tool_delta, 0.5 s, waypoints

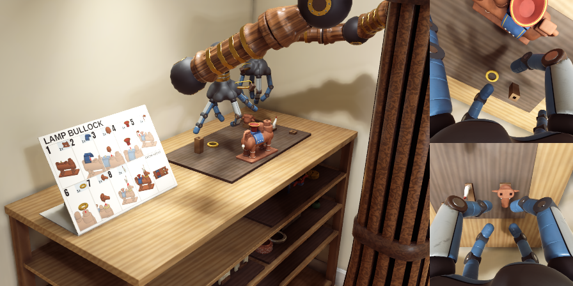R 191 644 2159, 0 100 0, -15 0 99, 54, tips 0 -37 179, 36 0 179, 0 36 179, -36 0 179. L 65 658 1856, 14 99 8, 57 -1 -82, 53, tips 0 36 166, 139 0 163, 0 -36 167, -144 0 159. Base. Camera 1654, 1 37 93, 100 -2 0

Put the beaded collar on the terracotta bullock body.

R500500500t500500500i500500500m500500500r500500500 L473425583499482523501t500501501i507500494m500500500r499500499 B500500500
